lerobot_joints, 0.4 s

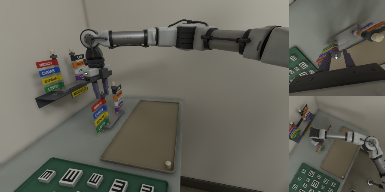R joints 9 97 -92 67 -85 92 38, 822 259 166, 1 -3 -100, 34 -94 3, 38. Torso joints 658. Camera 256 467 381, 73 -57 -38, -63 -78 -5
{"j1.pos": 9.2, "j2.pos": 96.6, "j3.pos": -91.6, "j4.pos": 67.3, "j5.pos": -84.8, "j6.pos": 91.9, "j7.pos": 38.1, "grip.pos": 35, "t1.pos": 657.6}

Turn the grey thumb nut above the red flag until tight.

{"j1.pos": 9.3, "j2.pos": 96.5, "j3.pos": -91.6, "j4.pos": 67.5, "j5.pos": -84.8, "j6.pos": 91.8, "j7.pos": 36.6, "grip.pos": 0, "t1.pos": 657.6}
